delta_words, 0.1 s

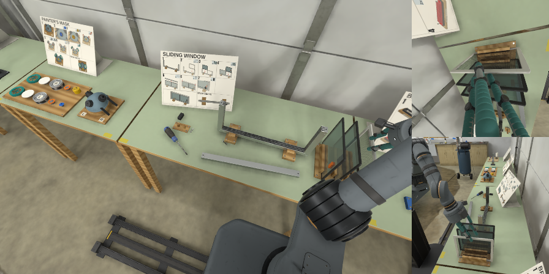R 665 656 423, 15 91 39, 21 36 -91, 36. Base. Camera 880, 0 82 57, 100 0 0

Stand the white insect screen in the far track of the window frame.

R right 1 down 21 away 4 tipaway 0 B500500500
